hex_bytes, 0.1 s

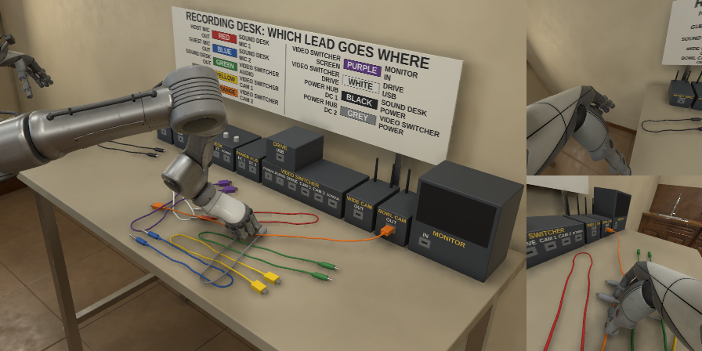R -48 746 1149, 21 91 37, 87 0 -50, 10, tips 17 33 121, 18 70 123, 7 47 80, -11 43 72. L -709 516 1625, 42 91 -2, -6 0 -100, 104, tips 9 10 133, 25 -112 135, 6 -113 135, -11 -113 131. Base. Camera 1609, 0 45 89, 100 0 0

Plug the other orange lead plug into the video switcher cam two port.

800800800800800800F1980080C7FA8007EB7FA800800800800800800800800800800800800000800800800800800800800800800800800800800800800
